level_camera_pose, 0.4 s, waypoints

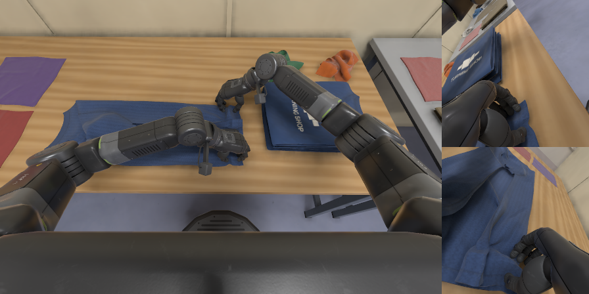R 33 557 454, -2 100 1, -99 -2 17, 26, tips 15 28 124, 21 69 125, 4 69 125, -13 70 122, -28 72 110. L 39 559 253, 2 100 1, -98 2 -18, 27, tips 15 -26 124, 21 -68 125, 4 -70 125, -12 -70 122, -28 -72 110. Base. Head 0 60. Camera 1374, 0 88 47, 100 0 0
R508639364498600501401498517026t500500500i500500500m500500500r500500500l500500500 L510640313502600501402502482027t500500500i500500500m500500500r500500500l500500500 B500500500 E500500

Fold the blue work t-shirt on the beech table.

R509640363498600501401498517007t501516497i500491499m500495499r500494500l500494499 L509641313501600501402502482017t501490498i500505499m500503499r500506500l500506500
